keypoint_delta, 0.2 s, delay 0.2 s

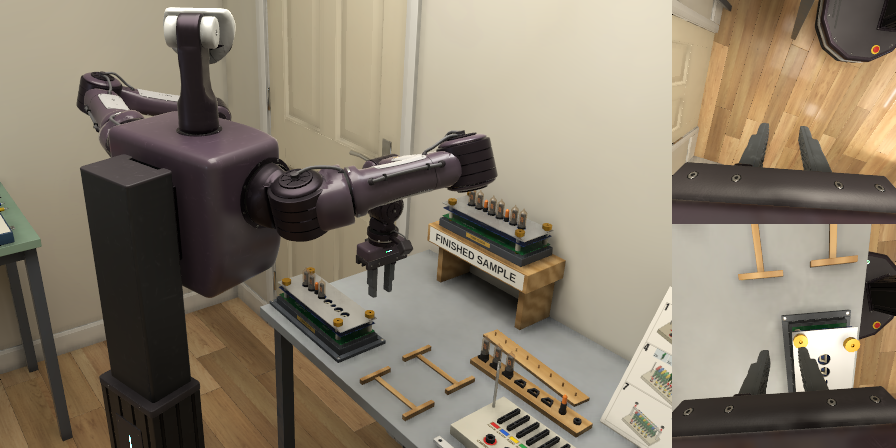R 108 803 1380, 0 100 0, -82 0 -58, 34. L -307 779 1733, 0 100 0, -63 0 -78, 36. Base. Camera 1741, 0 42 91, 100 -1 0

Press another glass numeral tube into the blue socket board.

R588507450500501499500501499 L500500500500500500500500500 B500500500
